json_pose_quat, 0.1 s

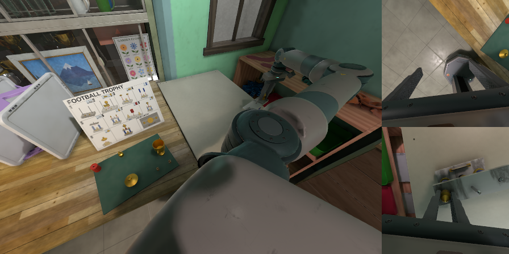R 101 -922 197, 0 0 -100, 65 76 0, 26. L 410 365 395, 0 0 -100, 37 -93 0, 128. Base. Head -55 50. Camera 96 -64 717, 37 -53 -76, -82 -57 0
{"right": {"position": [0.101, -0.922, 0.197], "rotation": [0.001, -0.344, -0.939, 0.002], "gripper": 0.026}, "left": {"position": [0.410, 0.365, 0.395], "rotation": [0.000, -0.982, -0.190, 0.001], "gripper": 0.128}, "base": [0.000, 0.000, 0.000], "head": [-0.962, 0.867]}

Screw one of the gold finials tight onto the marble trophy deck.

{"right": {"position": [0.101, -0.922, 0.195], "rotation": [0.002, -0.339, -0.941, 0.002], "gripper": 0.041}, "left": {"position": [0.410, 0.364, 0.396]}}
